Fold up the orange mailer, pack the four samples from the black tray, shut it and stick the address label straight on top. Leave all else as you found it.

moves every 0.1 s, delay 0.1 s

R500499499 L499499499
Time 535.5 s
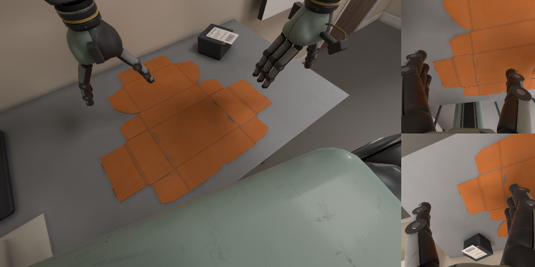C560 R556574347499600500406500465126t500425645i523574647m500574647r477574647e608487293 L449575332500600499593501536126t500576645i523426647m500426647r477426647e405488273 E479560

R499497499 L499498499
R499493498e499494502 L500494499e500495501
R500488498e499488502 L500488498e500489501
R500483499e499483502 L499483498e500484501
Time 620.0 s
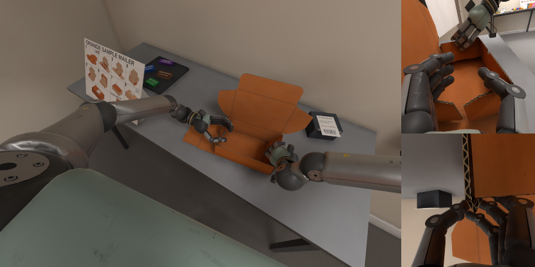C555 R582648343533559574409500541007t500495644i523532646m500520647r477501644e622556270 L526647358588508453453522415040t500526644i523469647m500468647r477468647e425591335 E524554

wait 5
R501500500
hold
Ri500498500m500490497
hold
hold
R501504500
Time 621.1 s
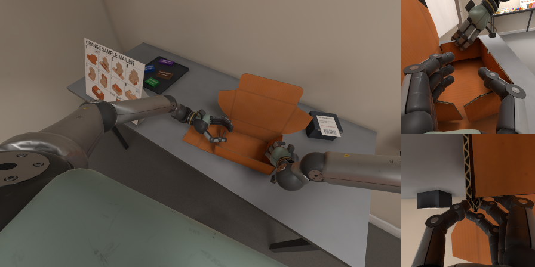C555 R582648343533559574409500541007t500496644i523532646m500520647r477501644e622555270 L526647358588508453453522415040t500526644i523469647m500468647r477468647e425591335 E524554

R501508500
R501511500m500489497
R501514499t500507497i500497499r500499499
R501514499t500508496i500496499m500488496r500498499
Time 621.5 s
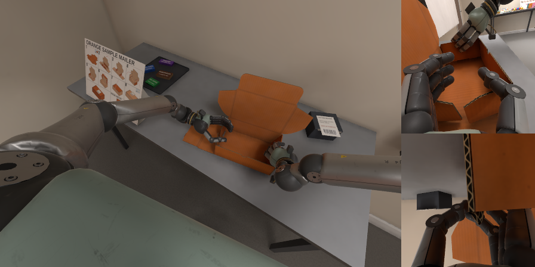C555 R583650343533558574409499541006t500497643i523530646m500520646r477500644e621555272 L527648358588508453453522415040t500526644i523469647m500468647r477468647e426591336 E524554

R501515499t500511494m500490497r500499500e493503507
R500516498497501499500m500490498e495512504
R500517498496503498500t500510495e498524498
R499518499495505496500e499541492
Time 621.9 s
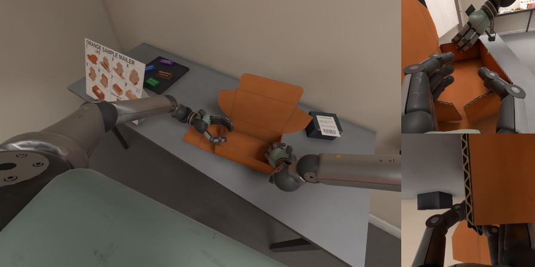C555 R583651344535557574410500543005t500497643i523527645m500520646r477496642e620555274 L527647359588508453453522415039t500526644i523469647m500468647r477468647e426591336 E524554

R498519499495507495500e496554488
R499519499495508495500
R499520499494508495500
R499520500494508494500
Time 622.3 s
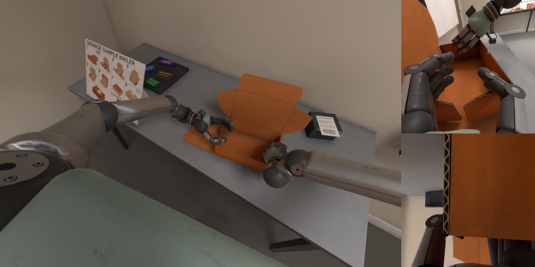C555 R582652344547556569415507552005t500496643i523527645m500519646r477494641e620574269 L527648359588508453453522415039t500525644i523469647m500468647r477468647e427591337 E524554

R500520499494508495500
R501520499495505497500
hold
hold
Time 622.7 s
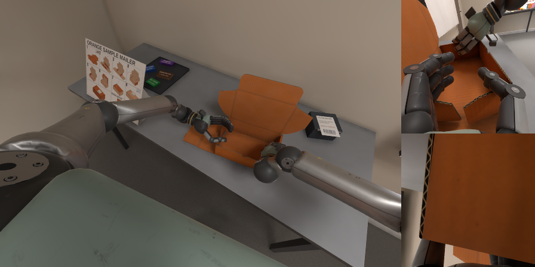C555 R582652344556554563420513559005t500495644i523527645m500518646r477492639e614592263 L527648359588508453453522415039t500525644i523469647m500468647r477468647e427591337 E524554

hold
hold
R502514498496496503500t500508497m500495499r500504503 L500511497t500508501i500499500
R502508498496493506500t500501499m500499500r500501500 L501509498m500499500
